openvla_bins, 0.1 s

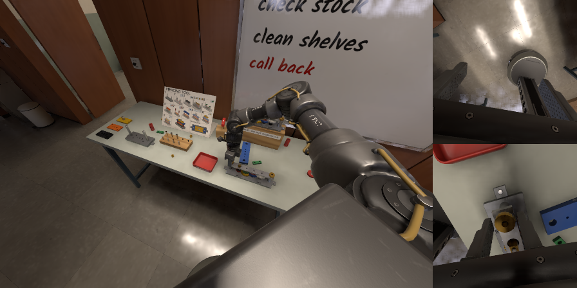R 86 102 831, 0 69 72, 43 -65 63, 37. L -574 128 257, 0 70 72, 88 -34 33, 110. Base. Head -28 46. Camera 747, 0 -70 -72

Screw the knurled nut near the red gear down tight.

128 128 128 128 99 98 86 128 128 128 128 128 128 255 128 128 128 128 128
